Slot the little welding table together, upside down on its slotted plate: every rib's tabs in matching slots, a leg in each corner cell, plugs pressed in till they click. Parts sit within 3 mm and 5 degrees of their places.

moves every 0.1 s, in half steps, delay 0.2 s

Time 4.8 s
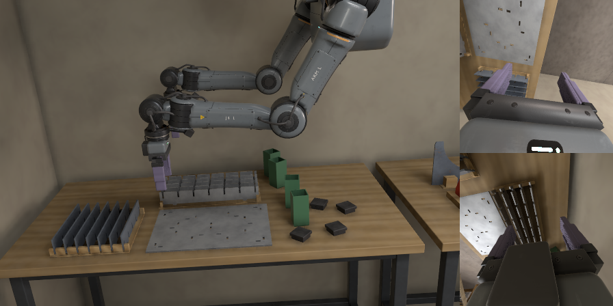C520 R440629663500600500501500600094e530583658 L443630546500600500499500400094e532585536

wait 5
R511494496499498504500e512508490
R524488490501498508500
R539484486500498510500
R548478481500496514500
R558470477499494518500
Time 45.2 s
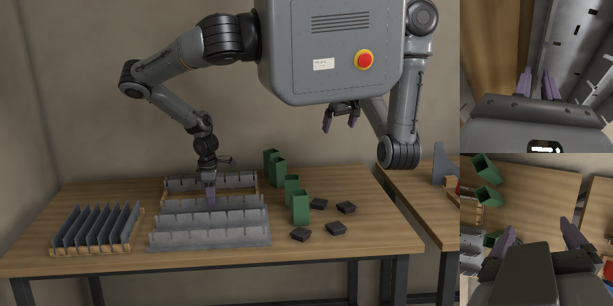C520 R588628637488590542595498532094e606614533 L470679609500600500498500400024e429559573

L500488500
L498474500
L498458502
L498448514
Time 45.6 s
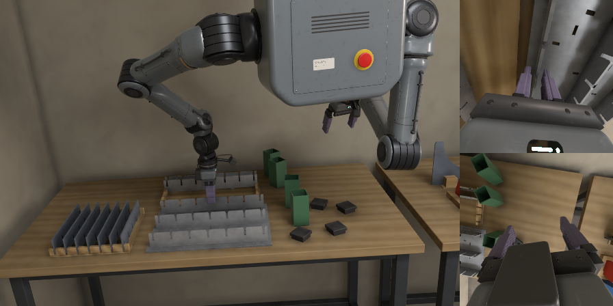C520 R588628637488590542595498532094e606614533 L470677609500600500498500400024e428558573

L496448536
L495456560
L493470580
L494482586
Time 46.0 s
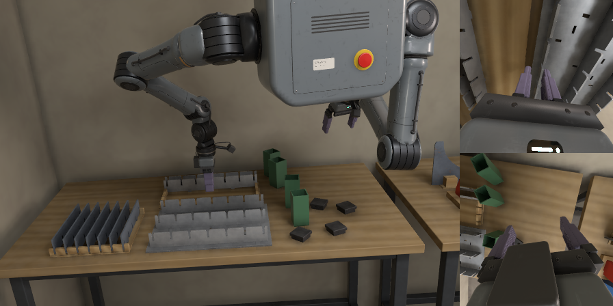C520 R588628637488590542595498532094e606614533 L469667614500600501498501400024e426553573

L495488582
L495494568
L494502552
L496508536
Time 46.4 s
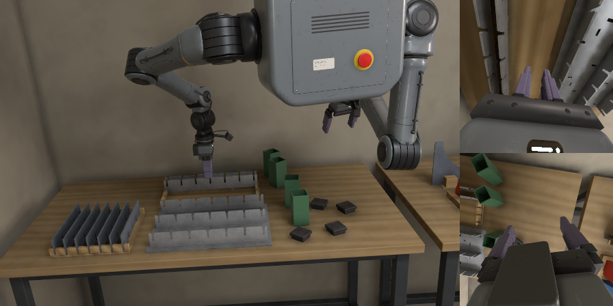C520 R588628637488590542595498532094e606614533 L468663632500600500498500400024e432551582

L499512518
L499512504
L500508498
L500504500
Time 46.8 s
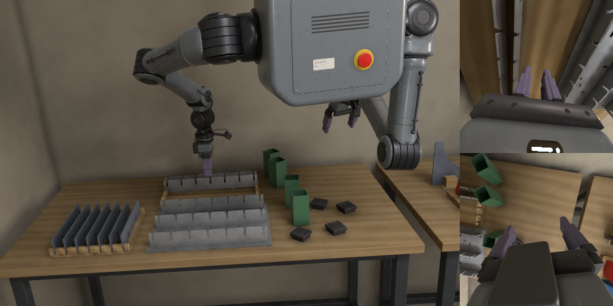C520 R588628637488590542595498532094e606614533 L467665639500600500499500400024e437552586

hold
hold
L500502510
L500502524500498500500
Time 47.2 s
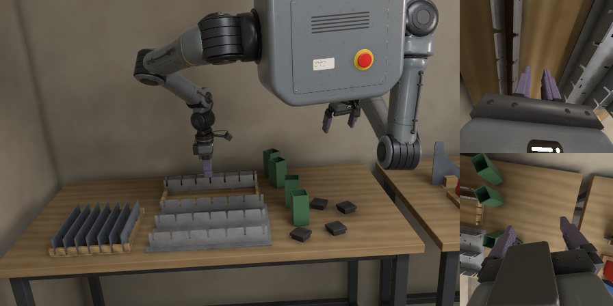C520 R588628637488590542595498532094e606614533 L467665638500600500498500400024e438553586

L502504539
L500508549
L501524547
L502540539
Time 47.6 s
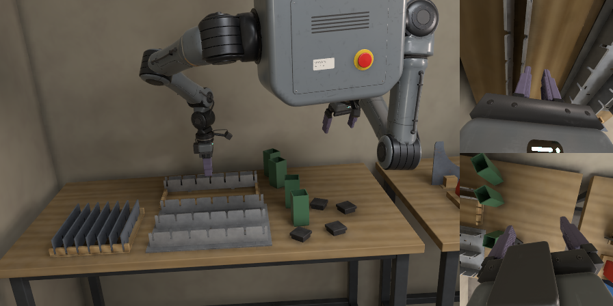C520 R588628637488590542595498532094e606614533 L467666645500600500499500400024e441554589

L501546520500500500500
L499542506
L498530500
L500520500
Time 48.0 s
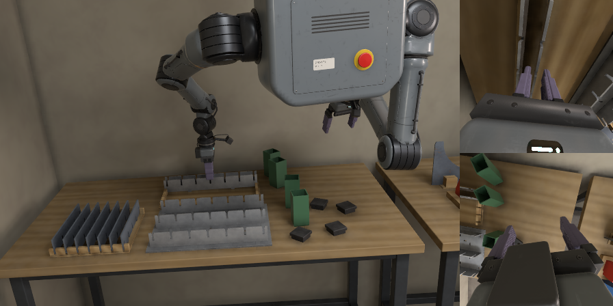C520 R589628637488590542595498532094e606614533 L467675652500600500499500400024e452559594

L500510502
hold
L500502500
hold
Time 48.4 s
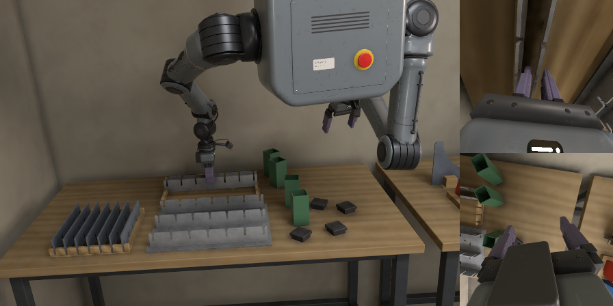C520 R588628637488590542595498532094e606614533 L467679652500600500499500400024e455563595

hold
hold
L500500500500500500476
hold
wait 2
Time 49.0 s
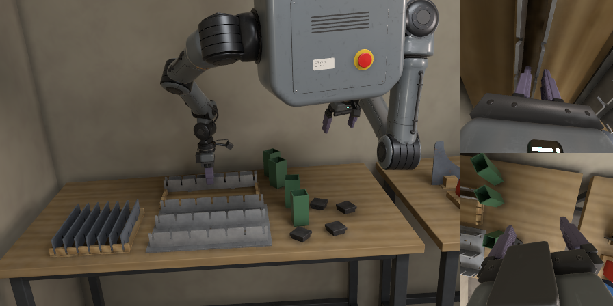C520 R588628637488590542595498532094e606614533 L467679652500600500499500400024e456563595

hold
hold
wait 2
L500484500
L500468498
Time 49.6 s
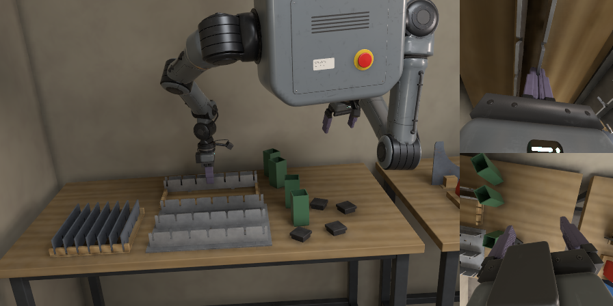C520 R588628637488590542595498532094e606614533 L467679652500600500499500400005e456563595

L499446496
L496436487
L499442457
L501454427
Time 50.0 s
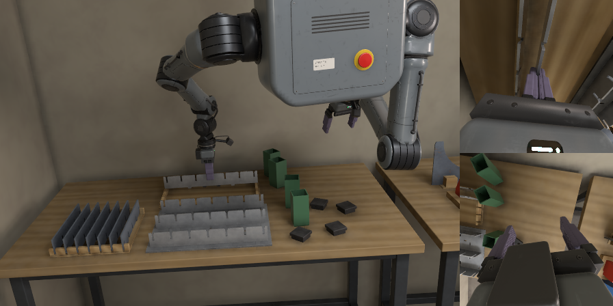C520 R589628637488590542595498532094e605614533 L468673651500600500499500400005e451559594

L503470403
L505480393
L505486393
L505488393
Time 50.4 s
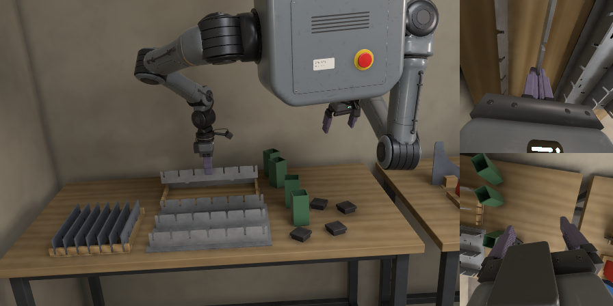C520 R588628637488590542595498532094e605614533 L468664636499600500499500400005e436552585

L505494393498502500500e456494444
L504504395e465498450
L504524410e476510458
L503540428e487520468
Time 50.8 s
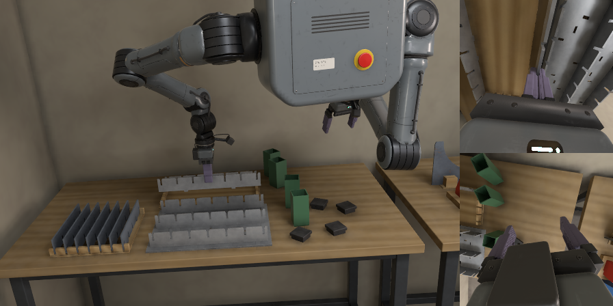C520 R588628637488590542595498532094e605614533 L469662612499600500499500400005e424550572

L502546450e497520483
L500542472e503522492
L500530490e504516499
L498516498e504506503
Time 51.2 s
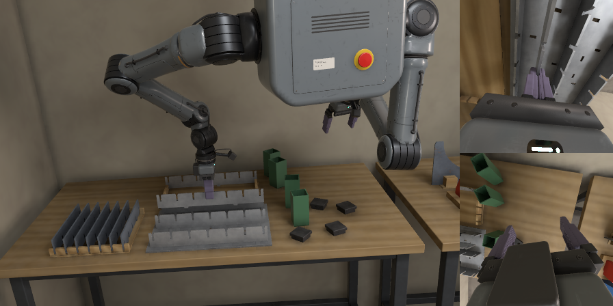C520 R589628637488590542595498532094e606614533 L470670596500600500499500400005e421554565

L498506502
L500502502
L500498500
hold
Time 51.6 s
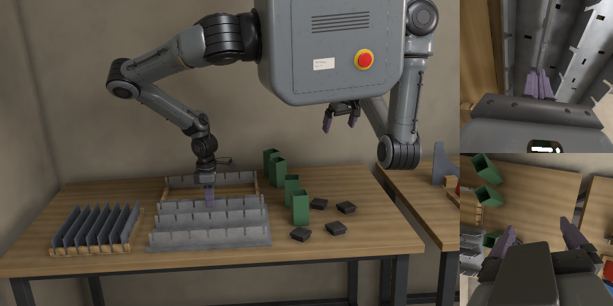C520 R588628637488590542595498532094e606614533 L470675594500600500499500400005e422556565

hold
hold
L500502500
L500508500
